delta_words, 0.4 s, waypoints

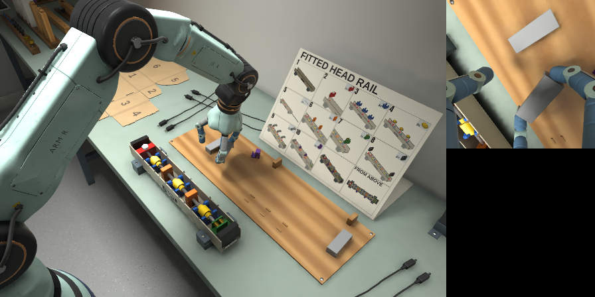R -31 682 758, -22 97 9, 89 24 -39, 78, tips 0 -46 147, 41 24 147, -41 24 147. Base. Camera 752, -1 67 74, 100 2 0

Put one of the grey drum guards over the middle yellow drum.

R left 55 up 32 near 47 cw 15 tipright 1 close 15t500500500i491497499m509497499 B500500500
